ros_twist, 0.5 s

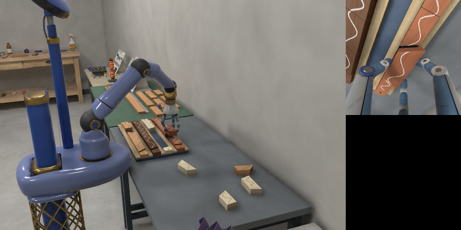R 527 248 92, 0 0 -100, 100 -1 0, 59, tips 0 -37 151, 32 19 151, -32 20 151. Base. Camera -59 -1550 807, 30 90 -32, 95 -33 -3

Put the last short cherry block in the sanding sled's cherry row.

twist: {linear: {x: 0.005, y: 0.000, z: -0.041}, angular: {x: 0.00, y: 0.00, z: 0.00}}
gripper: {position: 0.044}
thumb: {thumb_x: 0.000, thumb_y: 0.000, thumb_z: 0.000}
index: {index_x: 0.000, index_y: 0.000, index_z: 0.000}
middle: {middle_x: 0.000, middle_y: 0.000, middle_z: 0.000}
cmd_vel: {linear: {x: 0.000, y: 0.000}, angular: {z: 0.000}}
